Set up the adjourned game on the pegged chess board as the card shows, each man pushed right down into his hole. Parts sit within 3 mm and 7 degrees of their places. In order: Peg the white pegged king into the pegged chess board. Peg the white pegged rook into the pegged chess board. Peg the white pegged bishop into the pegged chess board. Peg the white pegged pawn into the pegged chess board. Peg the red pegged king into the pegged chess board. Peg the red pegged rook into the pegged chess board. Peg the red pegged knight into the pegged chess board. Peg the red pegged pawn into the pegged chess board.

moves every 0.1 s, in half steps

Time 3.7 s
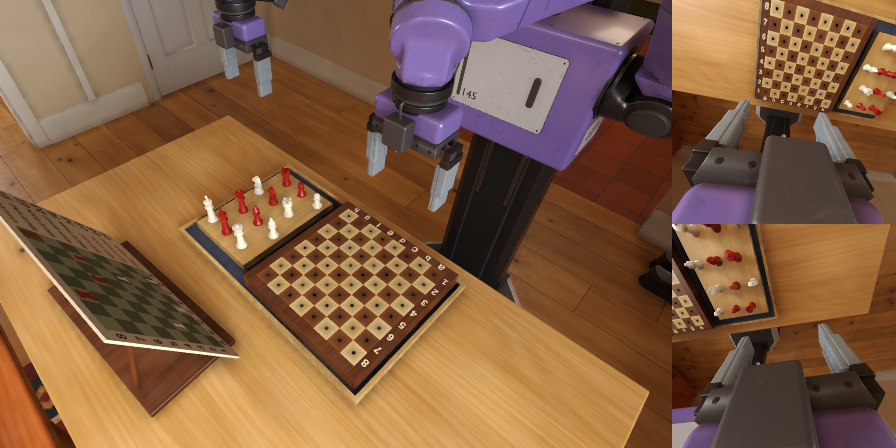C546 R460603442500600500427500569094e539524454 L527597357500600500428500569094e607527379

hold
B501500506
B502500520
L501500498 B504500539
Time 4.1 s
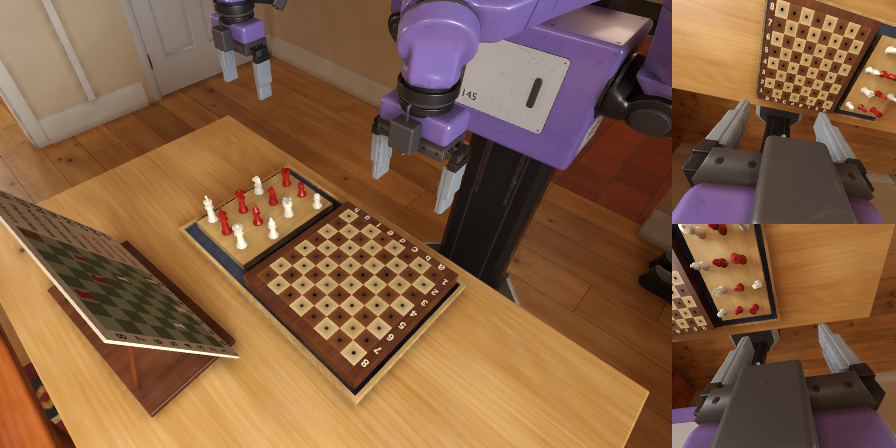C546 R460603437500600500425500566094e539524452 L530597354500600500425500567094e608527379

R502500494 B506500554
L505500494 B507500561
B506500559
B505500549
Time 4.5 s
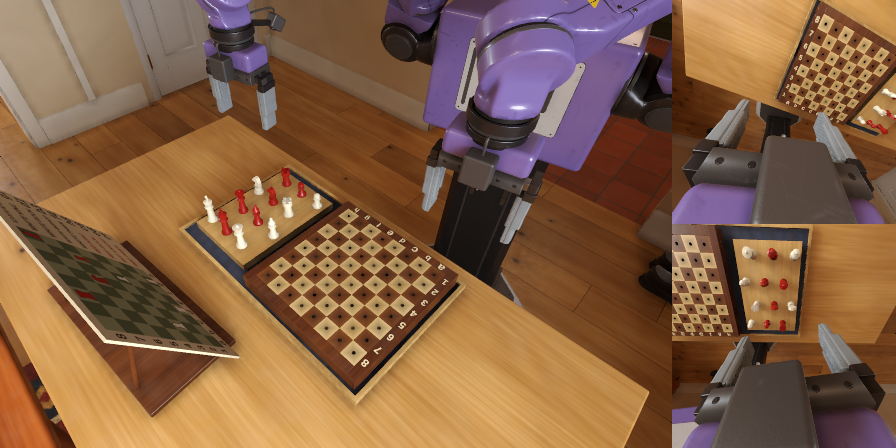C546 R463603413500600500416499554094e539524440 L545597341500600500416500555094e619527378

B503500531
L498498506 B502500512
R496500505 L496500505
R496500505 L495500503
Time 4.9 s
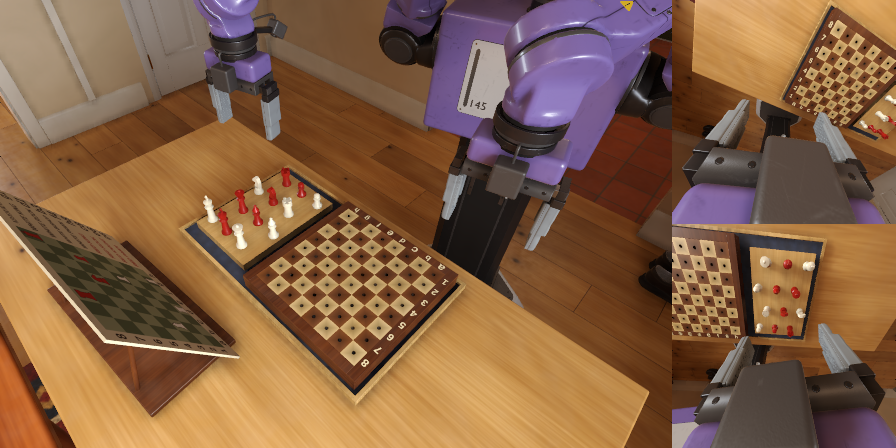C546 R465603404500600500413500549094e539524435 L551597338500600500413500550094e623527378

hold
hold
hold
hold
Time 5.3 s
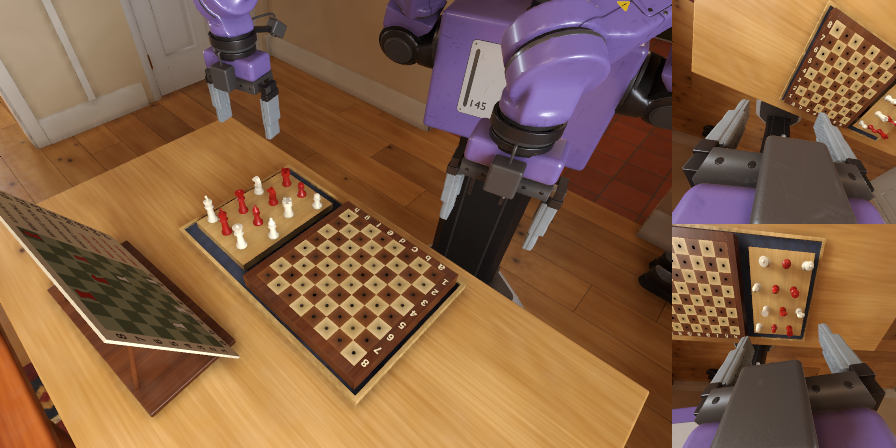C546 R465603405500600500413500550094e539524435 L551597338500600500413500550094e623527378

hold
R493508499500488500460 L514500499
R485518496500474500460 L532500493
R475532492498458499460 L554500488
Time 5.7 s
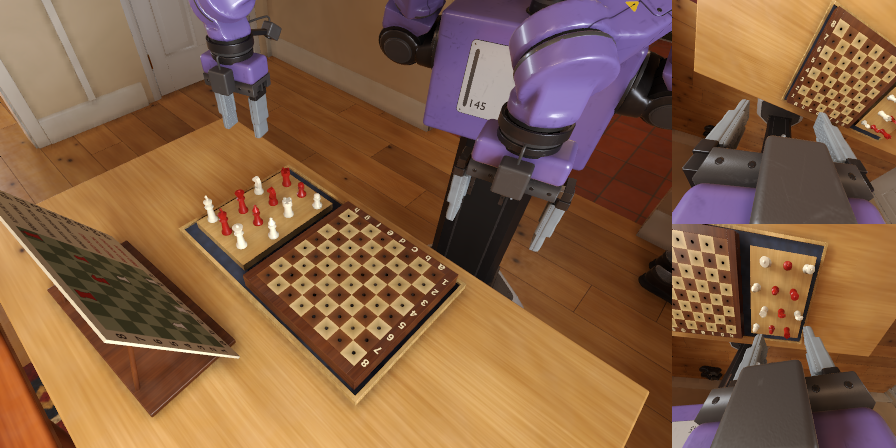C546 R463605405500600500409500542053e538524435 L554597337500600500413500550094e624526378

R468542489500446500481 L571498483
R462550487500440500500 L584500484
R459554487500438500500 L591500482
R456554487499440502500e440518491 L588500482
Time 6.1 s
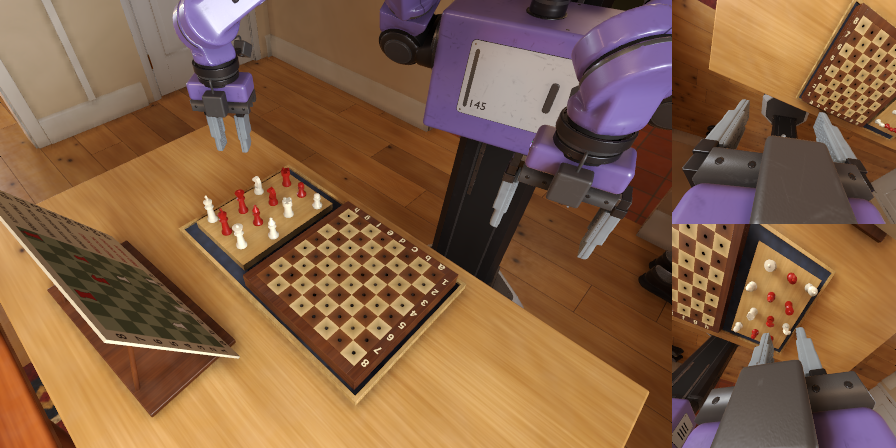C546 R456614402501600500400501507035e527525435 L568597334500600500413500550094e635523379

R456554487499440502500e441522490 L582498482
R456554487499440502500 L564498485
R456556487499438502500 L546500491
R455556486499438502500 L525500495
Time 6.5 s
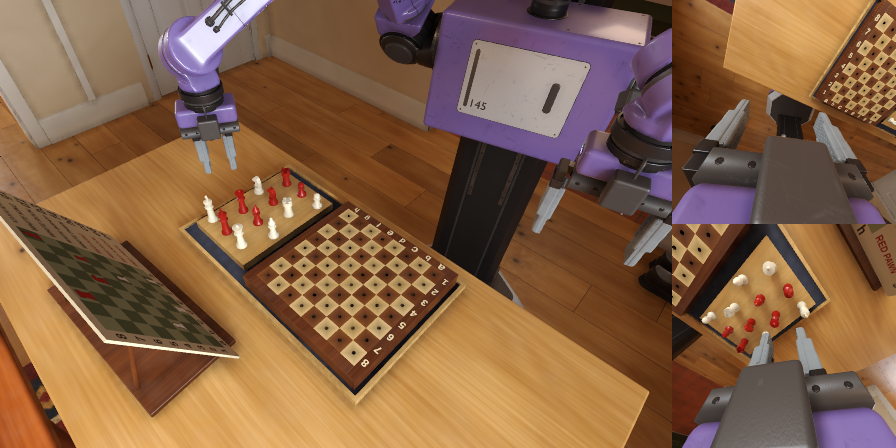C546 R450622400500600500403500475035e516530434 L578597332499600500413499550094e644521380

R456556487500440500500
R459552487500440500500
R462548487499442502500 L500500500
R469538490499452502500
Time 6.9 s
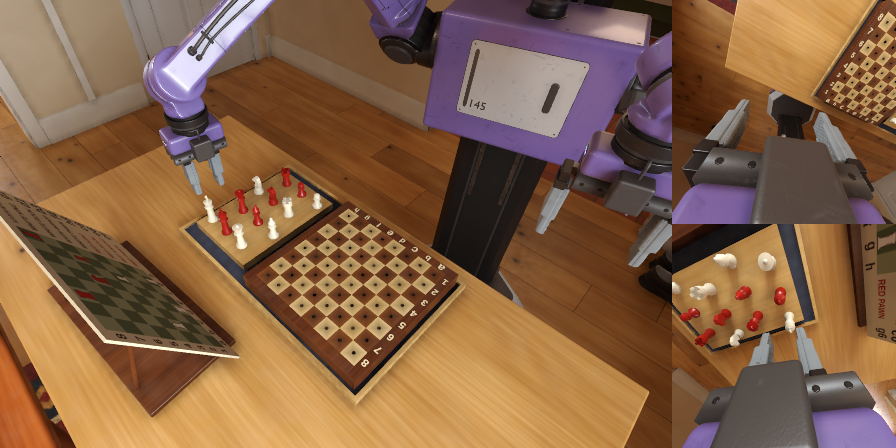C546 R441633398501600500422501438035e505535434 L580597331500600500413500550094e645521380

R479526493499464502500
R490514497
hold
hold
R500500500500500500500
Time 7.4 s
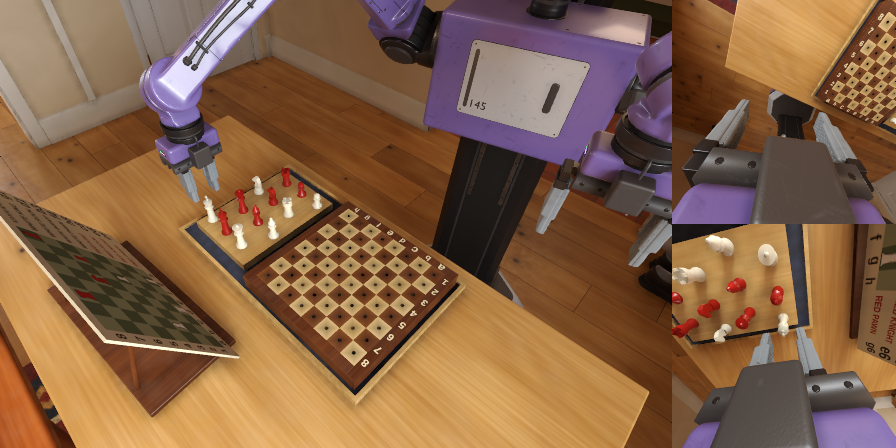C546 R439635397500600500430500429035e502538435 L580597331500600500413500550094e645521380

hold
R500504500
R502522501e499508489
R502546501
R500570503
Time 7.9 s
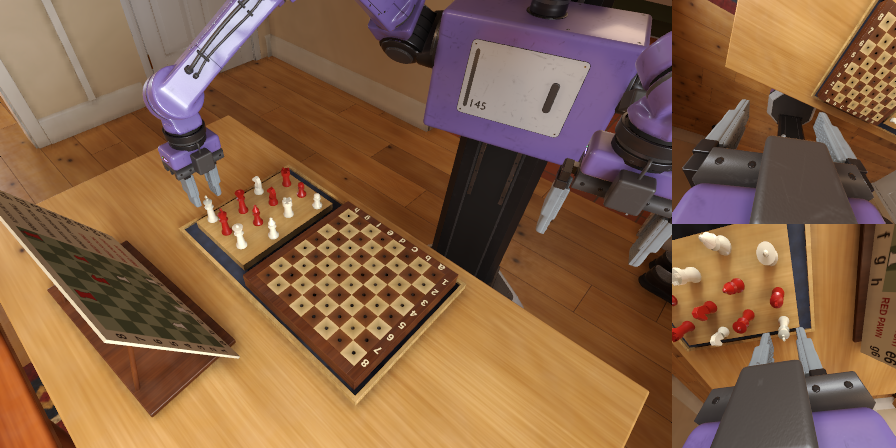C546 R440640397500600500430500429035e501539433 L580597331500600500413500550094e645521380

R499582502
R499574502
R500556500
R503530500
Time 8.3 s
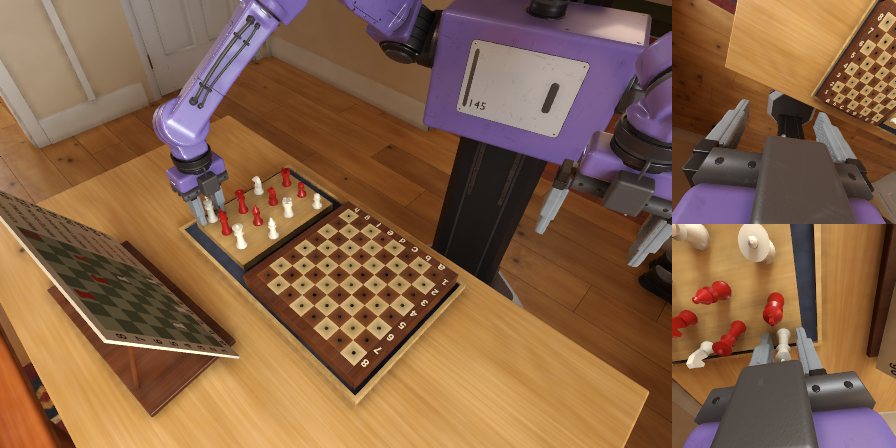C546 R439652397500600500430500429035e497545430 L579597331500600500413500550094e645521380

R503514500
hold
R500502500
hold
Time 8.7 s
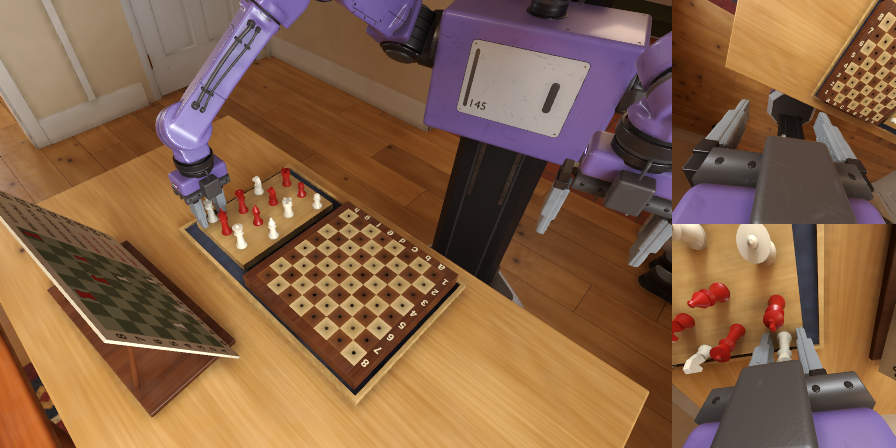C546 R440654397500600500430500429035e496546430 L580597331500600500413500550094e645521380

R500500500500500500465
hold
hold
hold
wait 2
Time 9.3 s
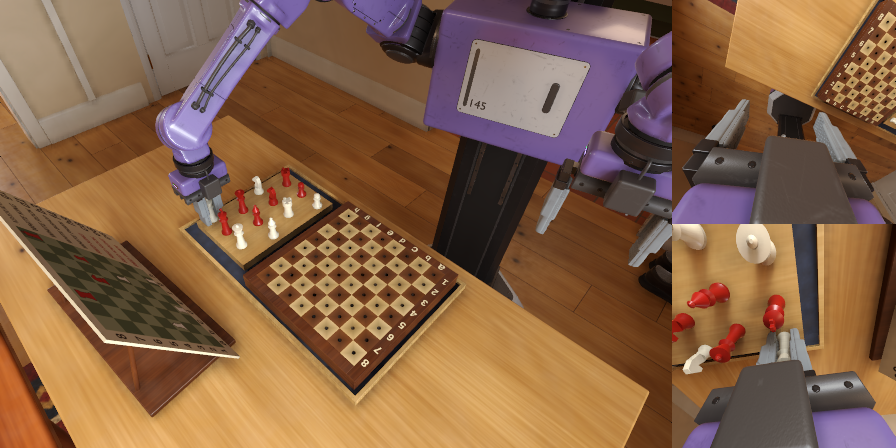C546 R440654397500600500430500429019e496546430 L580597331500600500413500550094e645521380

R499478502
R500454500
R506422499
R514400499e542450519
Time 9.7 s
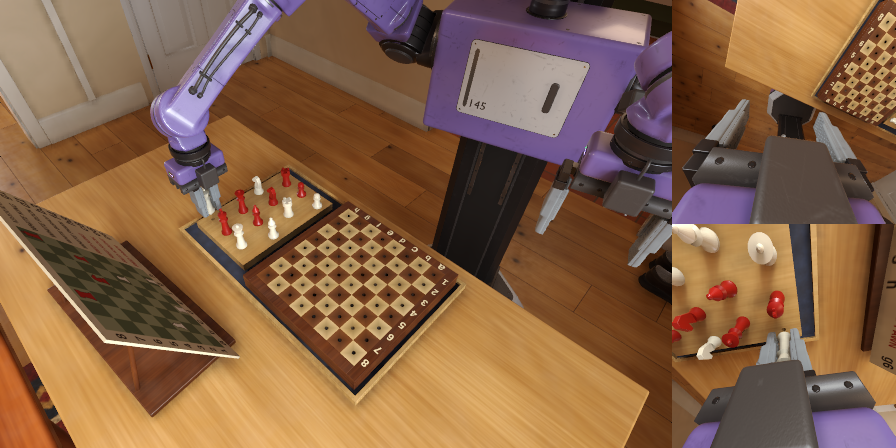C546 R440645397500600500430500429019e498543432 L579597331500600500413500550094e645521380

R535388498e559440520
R561390496
R590414494
R613444492
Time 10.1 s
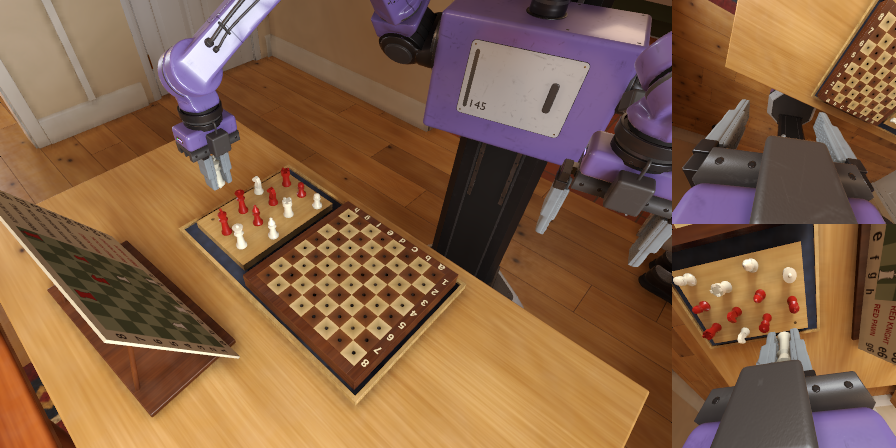C546 R451627396499600500429499429019e510532436 L580597331500600500413500550094e645521380

R629480492
R633504490
R635524490e584476499
R633534490e581484497
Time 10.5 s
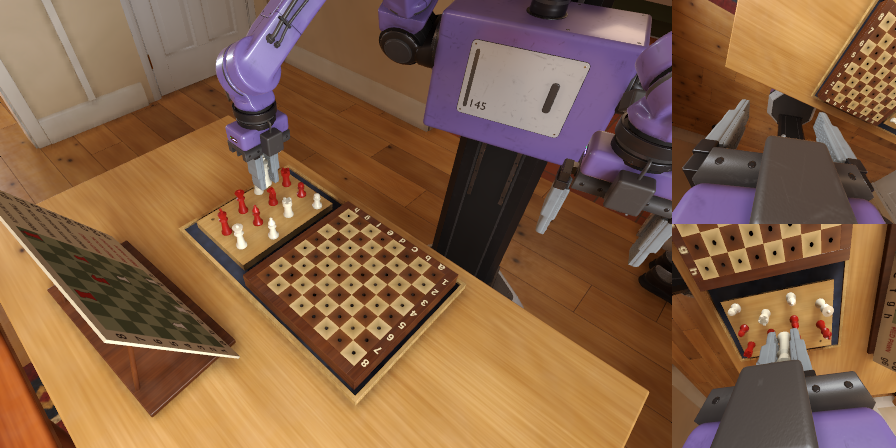C546 R474628395499600500429499429019e526525438 L580597331500600500413500550094e645521380

R633540490
R633542490
R631544492
R629546492e534494510
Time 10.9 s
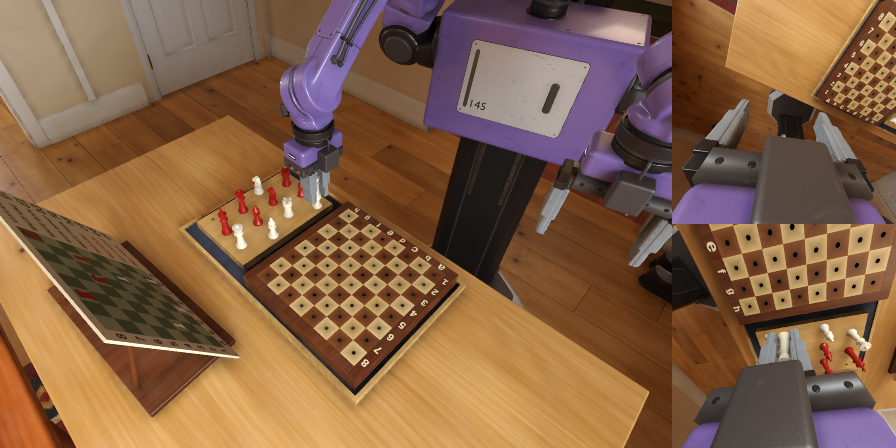C546 R496635393499600500429500429019e538523437 L580597331500600500413500550094e645521380

R621550491e514496509
R609550491e497498503
R578548494e493504489
R547542497e490508481
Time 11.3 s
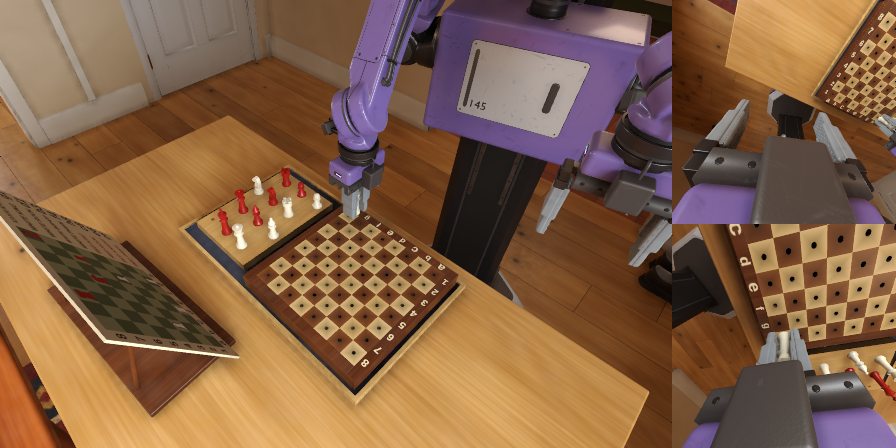C546 R513643391500600500430500429019e540523437 L580597331500600500413500550094e645521380

R521530499e492508485
Re495504491
hold
hold
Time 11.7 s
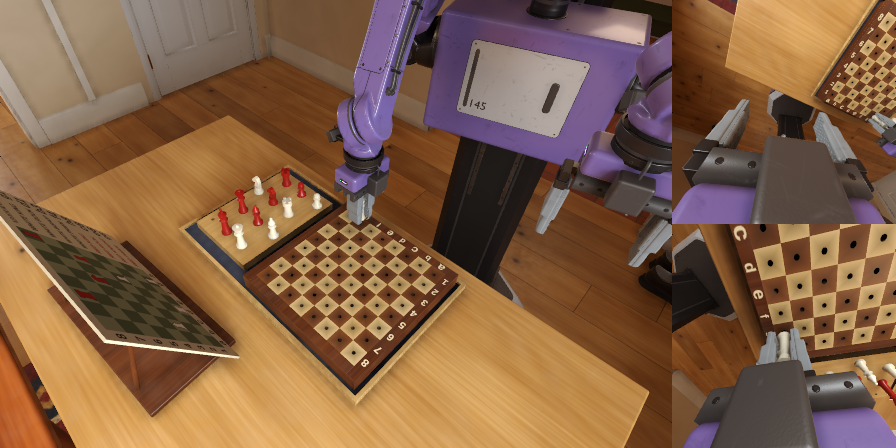C546 R515646391500600500430500429019e539524435 L580597331500600500413500550094e645521380

hold
R500504497
R500510497
R500512497
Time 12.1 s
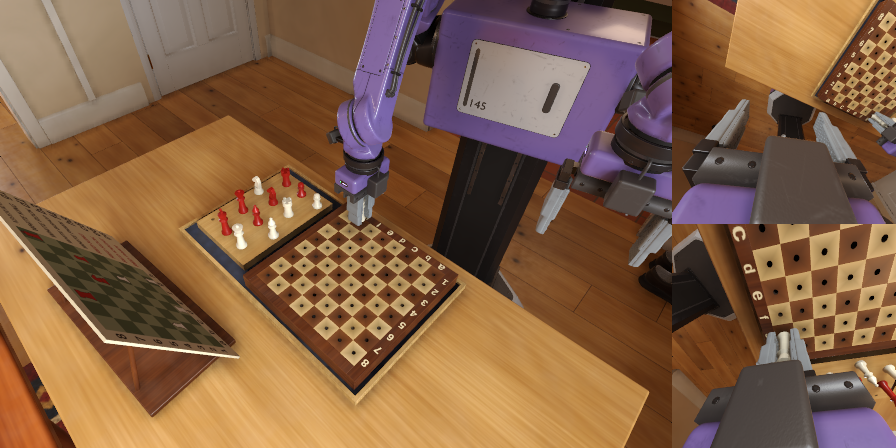C546 R515647391500600500430500429019e539524434 L580597331500600500413500550094e645521380

R500514500
R500518500
R500522500
R500518500
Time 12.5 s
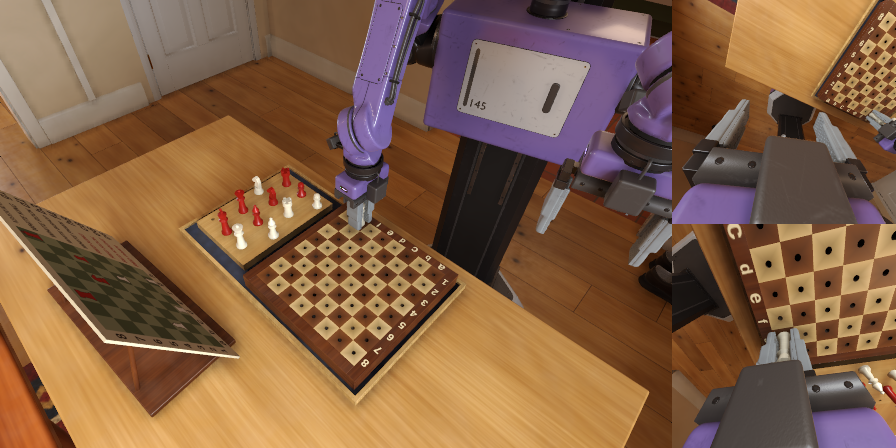C546 R515650391500600500429500429019e538526432 L580597331500600500413500550094e645521380

hold
hold
hold
R500504500
R500500500500500500516
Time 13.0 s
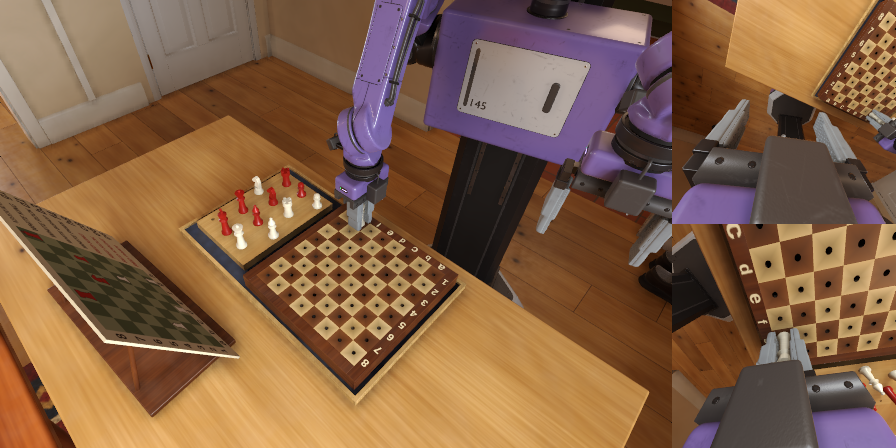C546 R515650391500600500429500429020e538526432 L580597331500600500413500550094e645521380

hold
hold
hold
R500494500
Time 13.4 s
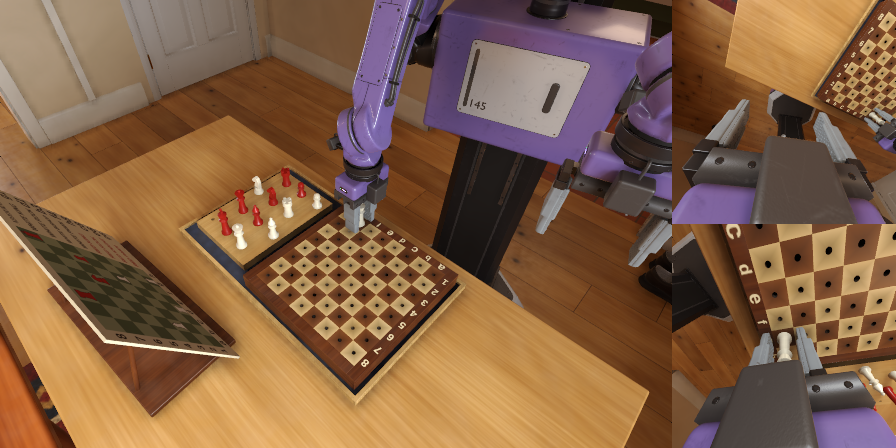C546 R515651391500600500429500429035e538526432 L580597331500600500413500550094e645521380

R500478500
R500456500
R500424500e516470560
R497402503e509466577
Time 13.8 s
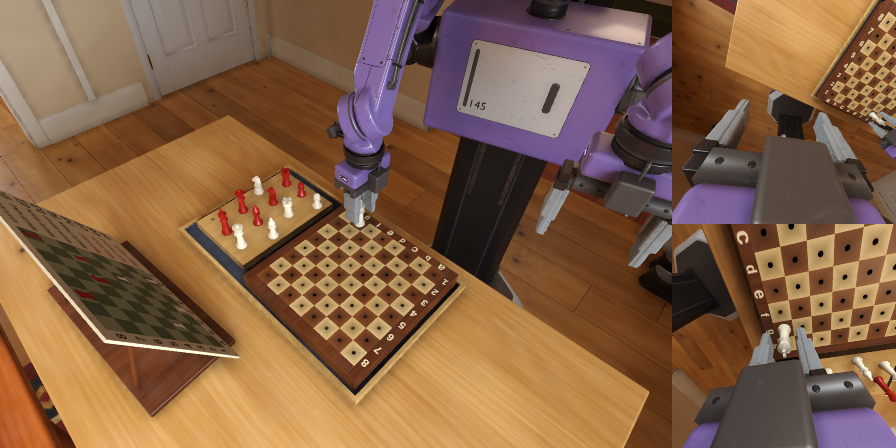C546 R515644391500600500429500429035e540523437 L580597331500600500413500550094e645521380

R491402505e471468588
R485416508e396480601
R479430506e342502606
R457442508e337522599
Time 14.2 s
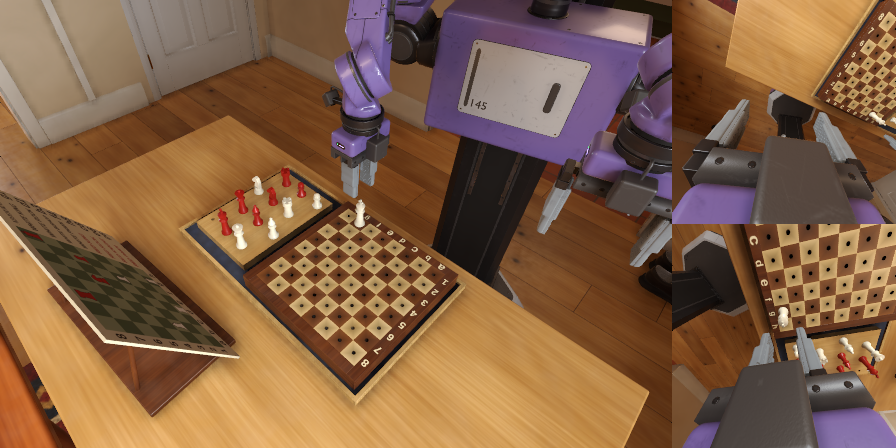C546 R513627392501600500430500429035e526519454 L580597331500600500413500550094e645521380

R422462516e370534579
R396492525e399538556
R386526531e422536531
R386548531e437536513
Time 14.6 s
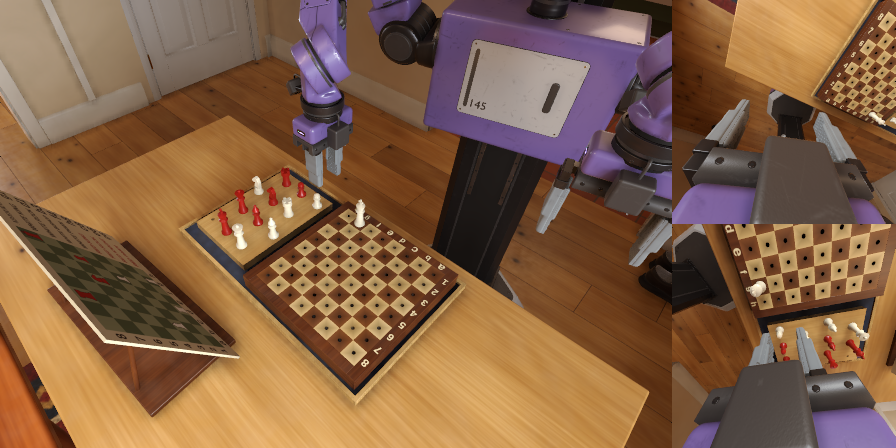C546 R496626396501600500429500429035e506525466 L580596331500600500413500550094e645521380

R393558528e448534503
R409554526e456530500
R431542521e467522499
R454528514e480514499
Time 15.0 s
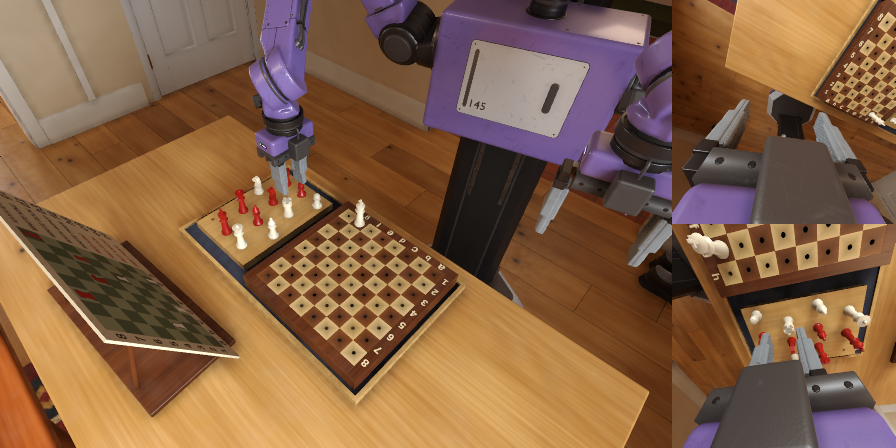C546 R481634400501600500429501429035e497531467 L579596331500600500413500550094e645521380

R476514506
hold
hold
hold
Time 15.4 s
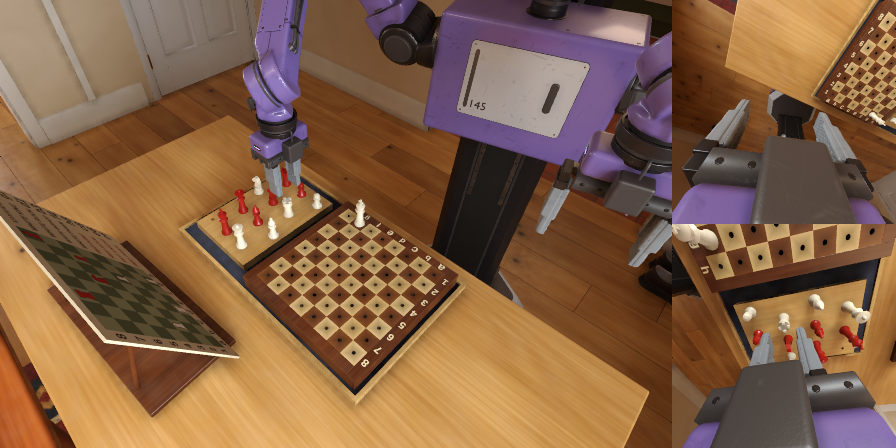C546 R478636401500600500429500429035e496532467 L580597331500600500413500550094e645521380

R500522500
R500546500
R500572500
R498582499
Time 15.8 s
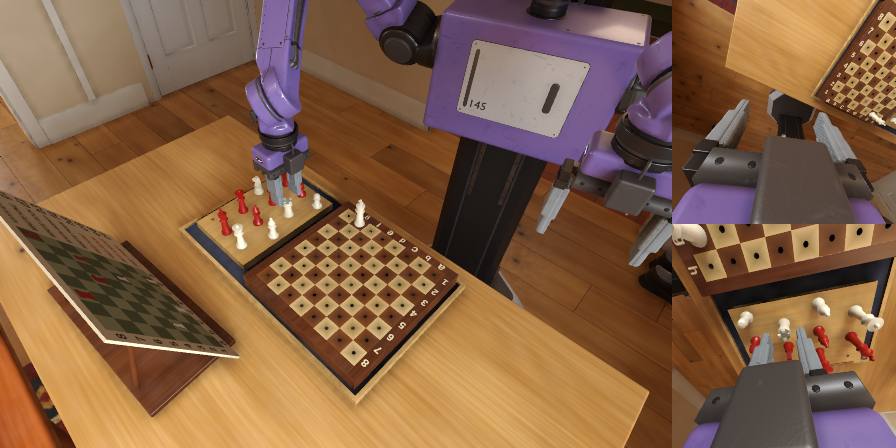C546 R478644401500600500429500429035e494533464 L580597331500600500413500550094e645521380

R500574500
R500554500
R500532500
R500516500499500502500
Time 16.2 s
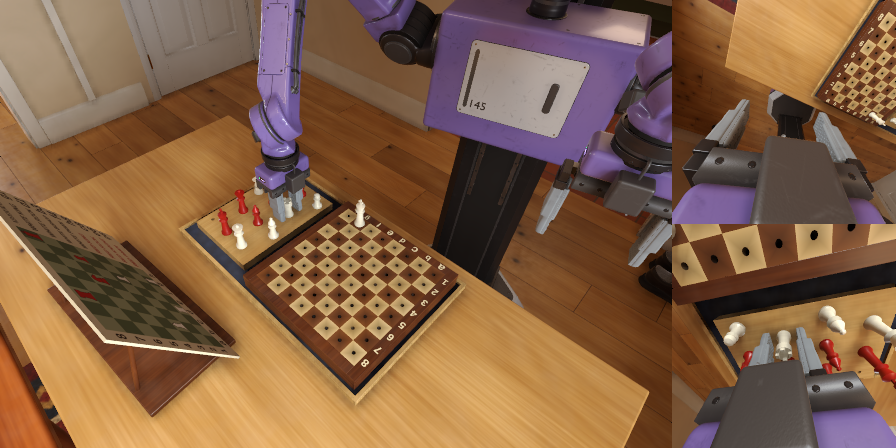C546 R478653401500600500429500429035e491537457 L580597331500600500413500550094e645521380

hold
hold
hold
R500498500500500500465
hold
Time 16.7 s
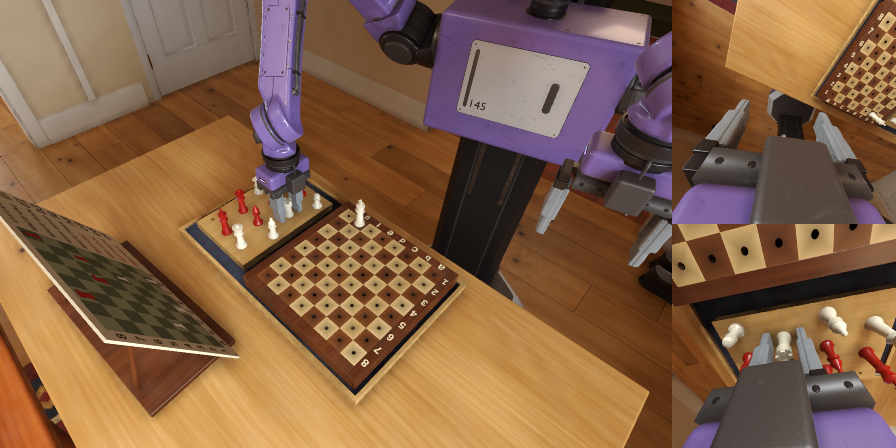C546 R478654401500600500429500429030e491537457 L580597331500600500413500550094e645521380

hold
hold
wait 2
R501480498
R503458497
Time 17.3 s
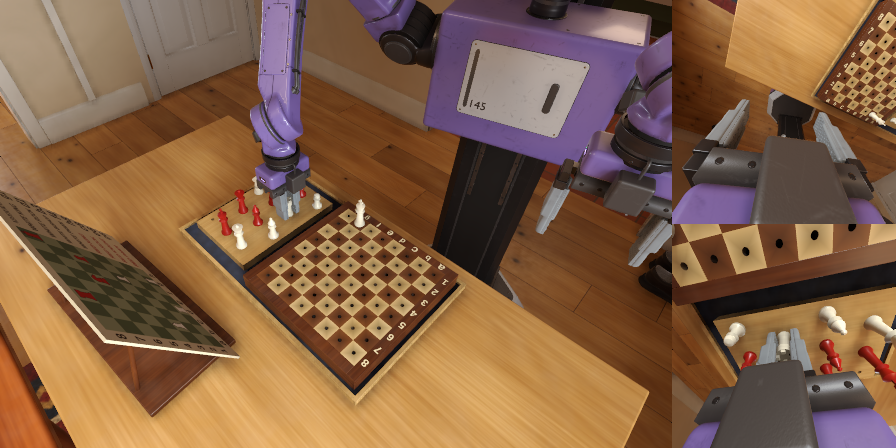C546 R478652401500600500429500429019e491537457 L580597331500600500413500550094e645521380

R514430493
R531416487e530468536
R557414475
R580424463
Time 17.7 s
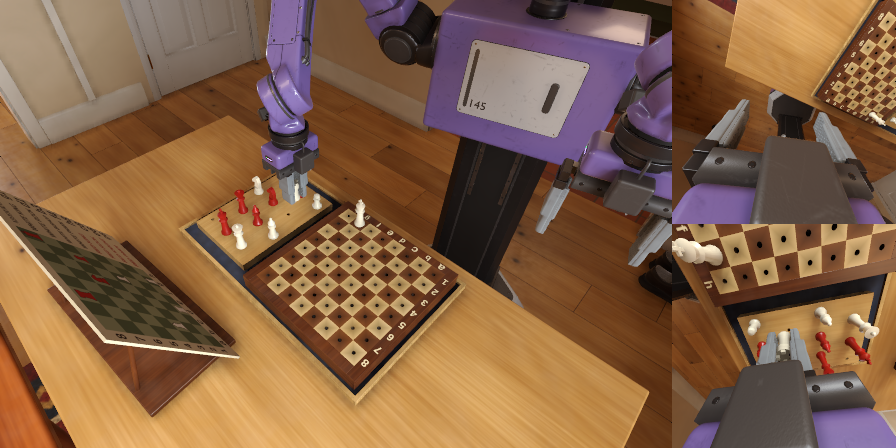C546 R485638398499600499429499429019e497532462 L580597332500600500413500550094e645521380

R596440453
R606452450
R610462448
R611470447
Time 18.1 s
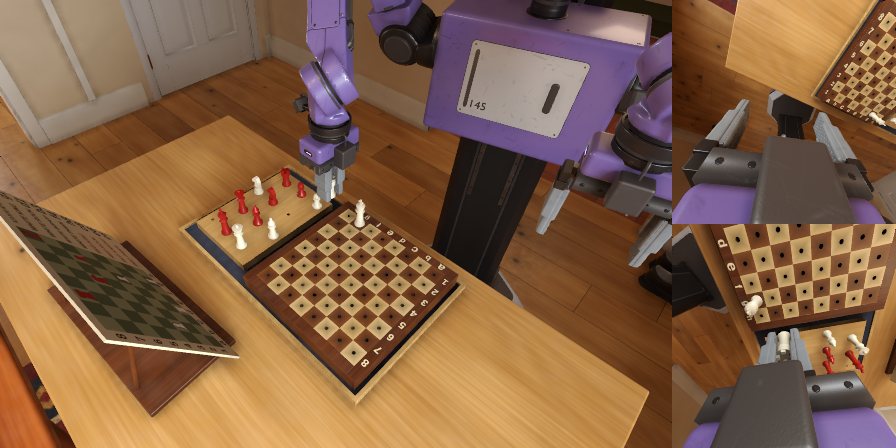C546 R500630390499600500429499429019e506526458 L580597331500600500413500550094e645521380

R613482445
R613494445
R609520447
R600544451
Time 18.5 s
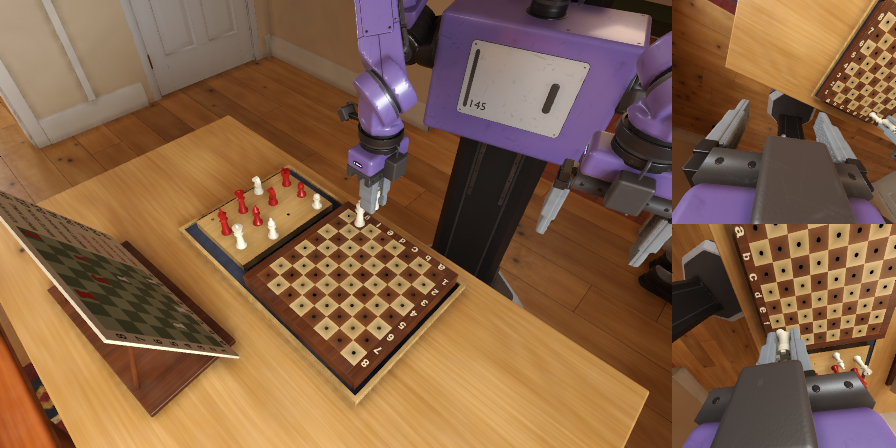C546 R522630380499600500429500429019e515524448 L580597331500600500413500550094e645521380

R577572463
R552586475
R526580488
R511562493
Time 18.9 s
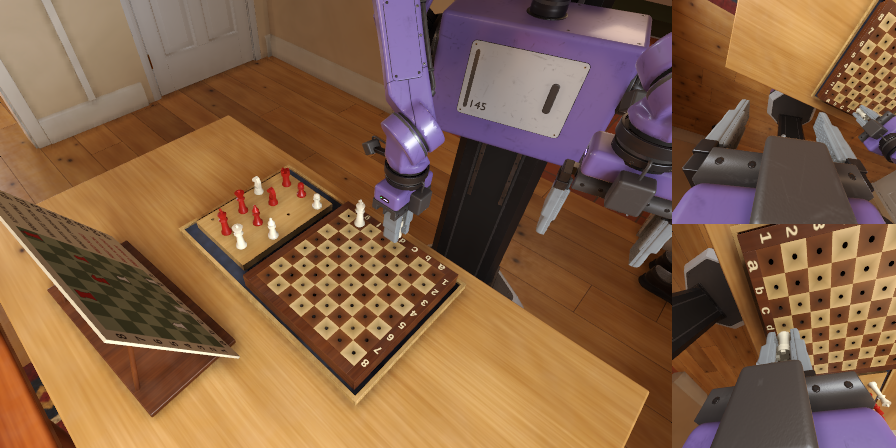C546 R531643375500600500429500429019e520528435 L580597331500600500413500550094e645521380

R503536497
hold
R500504500
hold
hold
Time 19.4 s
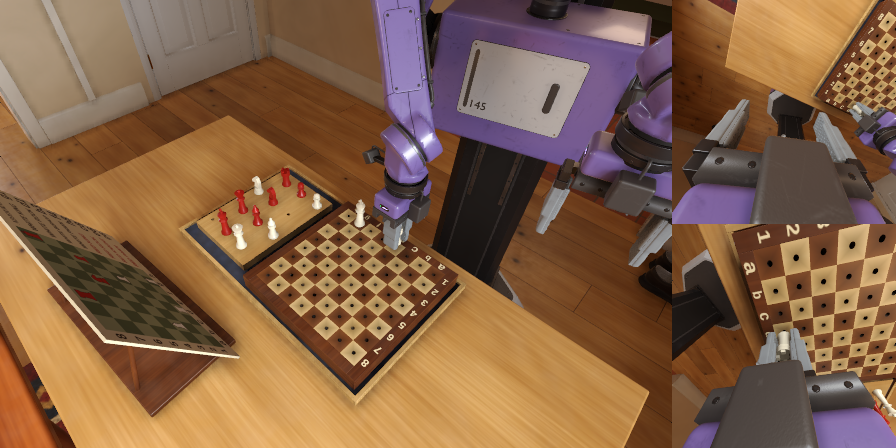C546 R531646375500600500429500429019e521530431 L580597331500600500413500550094e645521380

R500506500
R500510500
R500512500
R500512500
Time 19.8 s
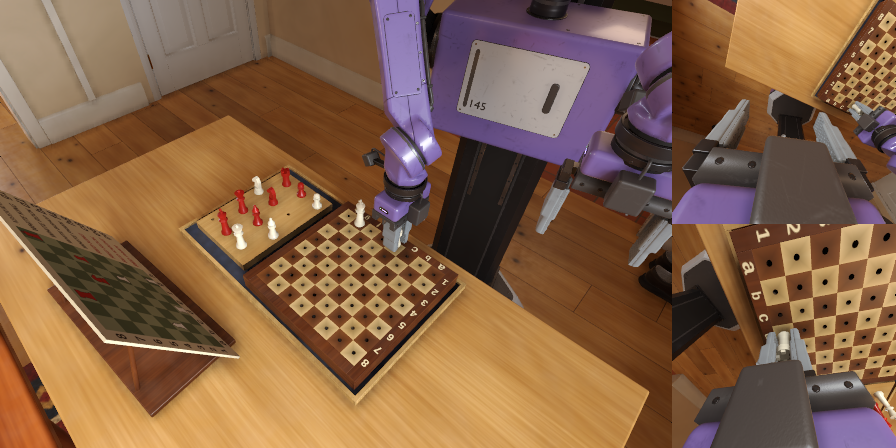C546 R531648375500600500430500429019e521530431 L580597331500600500413500550094e645521380

R500518500
R500522500
R500518500
R500510500
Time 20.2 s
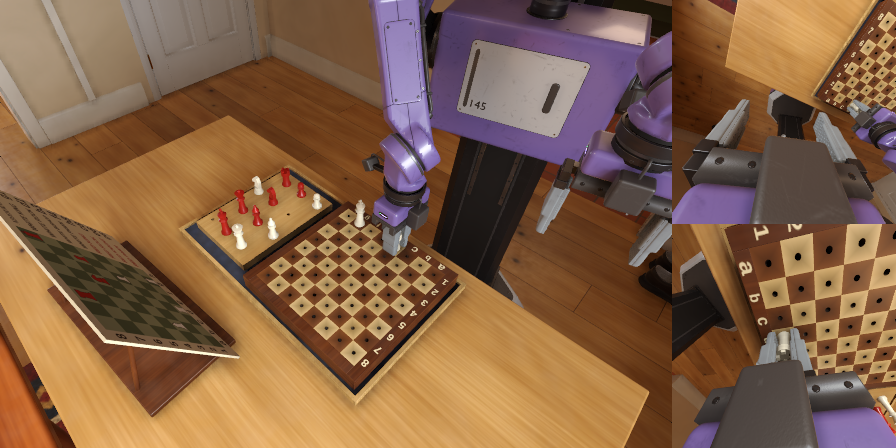C546 R531650375500600500430500429019e521531429 L580596331500600500413500550094e645521380

hold
hold
R500504500
R500500500500500500516
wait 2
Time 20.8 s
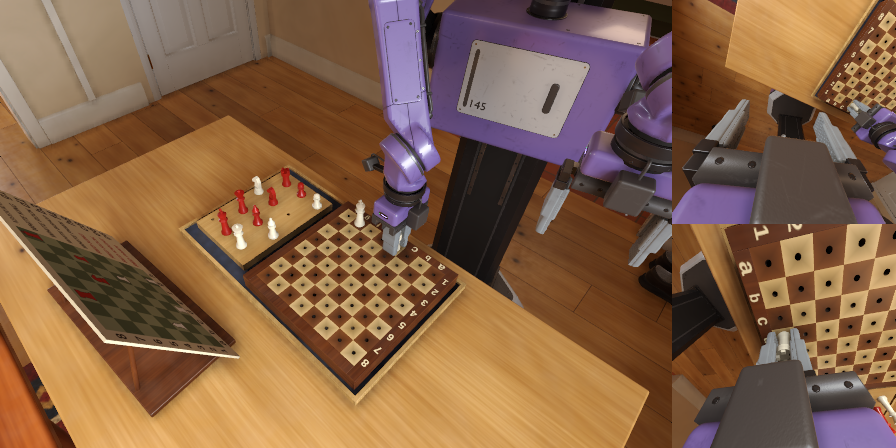C546 R531650375500600500430500429019e521531429 L580597331500600500413500550094e645521380

hold
hold
hold
hold
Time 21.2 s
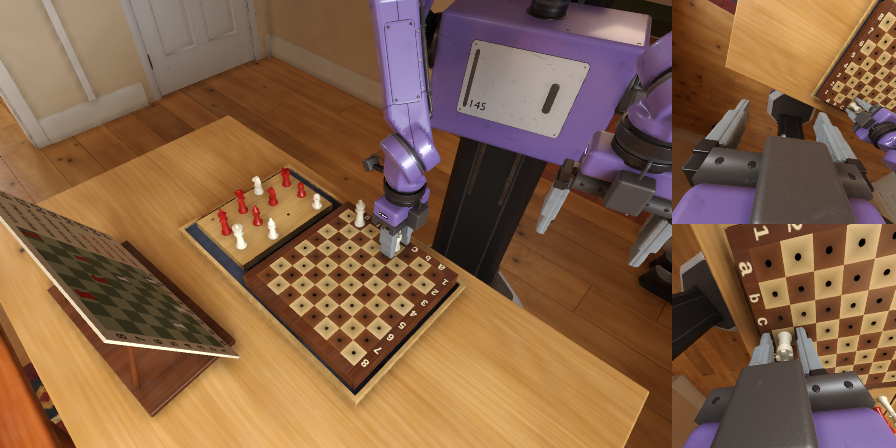C546 R531650375500600500430500429035e521531429 L580597331500600500413500550094e645521380

hold
R500496500
R500480500
R500456500
R496426502
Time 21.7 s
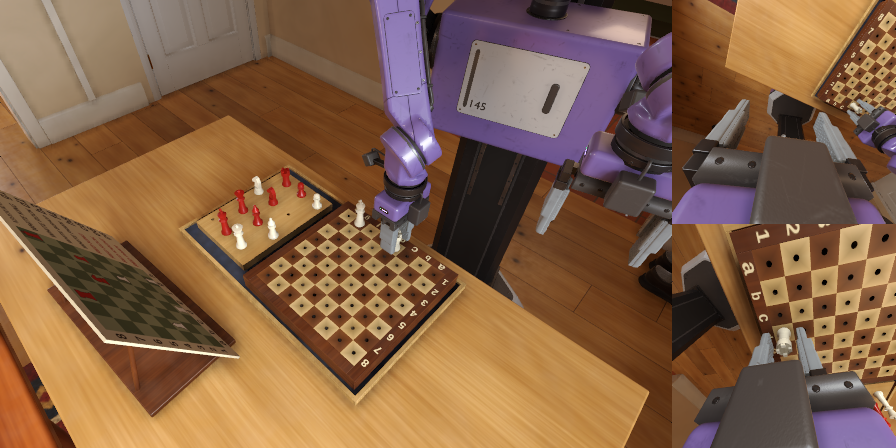C546 R531646375500600500429500429035e521530431 L580597331500600500413500550094e645521380

R486406504e482470563
R454410509
R419428513
R388460519
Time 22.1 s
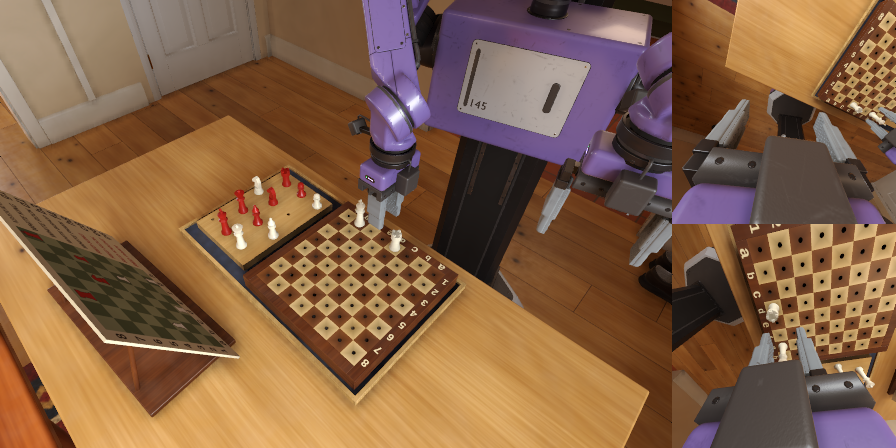C546 R524632376500600499430500429035e516526442 L580597331500600500413500550094e645521380

R376484522
R370504525
R369512524
R370518525
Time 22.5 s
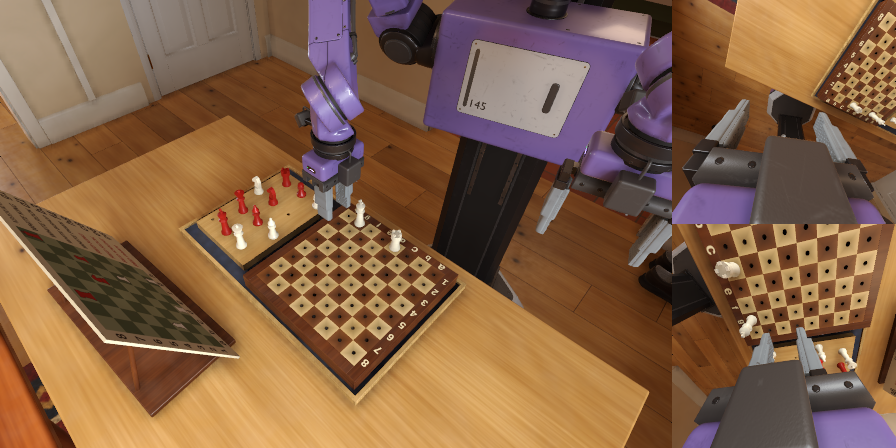C546 R502631380501600500430500429035e506528450 L580597331500600500413500550094e645521380

R370520522
R376522522
R387520521
R411516517
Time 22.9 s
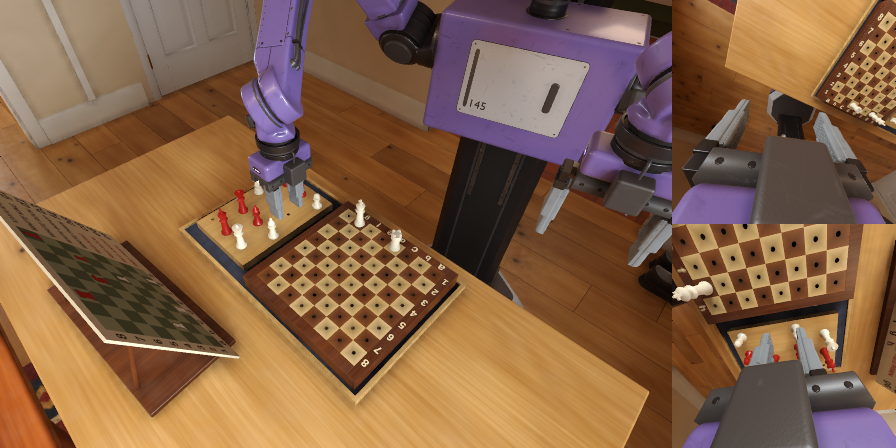C546 R481634384501600500430500429035e496533453 L580597331500600500413500550094e645521380

R436510512
R464506506
Re492508504
R497500500
